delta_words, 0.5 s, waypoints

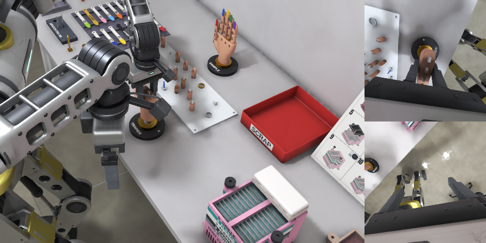R -89 601 487, 0 100 0, 10 0 -99, 110. L -53 834 892, 0 100 0, -84 0 -55, 30. Base. Camera 1758, 4 72 69, 100 -6 0

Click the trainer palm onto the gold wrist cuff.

R right 0 L down 29 tipaway 0 close 30 B500500500
